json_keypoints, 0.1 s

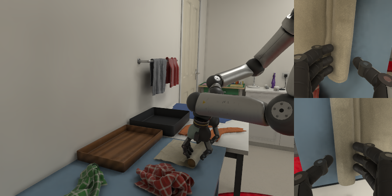R 450 -107 47, 14 19 -97, 99 -3 14, 36, tips 0 -27 145, 23 26 147, 0 26 147, -23 26 147. L 455 48 47, 13 -19 -97, -99 3 -14, 36, tips 0 28 145, 23 -26 147, 0 -26 147, -23 -25 147. Camera 283 869 448, 43 -88 -19, -90 -44 0
{"right": {"points": [433.1, -130.2, 163.1, 422.2, -106.1, 42.8, 477.5, -107.7, 50.4], "thumb": [0.0, -27.4, 144.8], "index": [23.0, 26.0, 146.6], "middle": [0.0, 26.1, 146.8], "ring": [-23.0, 25.9, 146.6]}, "left": {"points": [439.9, 71.4, 163.7, 427.8, 49.4, 43.1, 483.1, 47.6, 50.8], "thumb": [0.0, 27.6, 145.3], "index": [23.0, -25.7, 146.8], "middle": [0.0, -26.0, 146.6], "ring": [-23.0, -25.5, 146.8]}}

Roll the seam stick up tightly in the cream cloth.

{"right": {"points": [438.2, -127.0, 174.1, 423.1, -102.3, 54.4, 478.5, -104.0, 60.0], "thumb": [0.0, -27.7, 144.9], "index": [23.0, 25.3, 146.9], "middle": [0.0, 26.0, 147.0], "ring": [-23.0, 25.2, 146.4]}, "left": {"points": [443.9, 72.7, 173.9, 427.2, 50.1, 53.9, 482.8, 48.3, 59.6], "thumb": [0.0, 27.9, 145.2], "index": [23.0, -26.4, 147.1], "middle": [0.0, -25.8, 146.4], "ring": [-23.0, -25.5, 145.8]}}
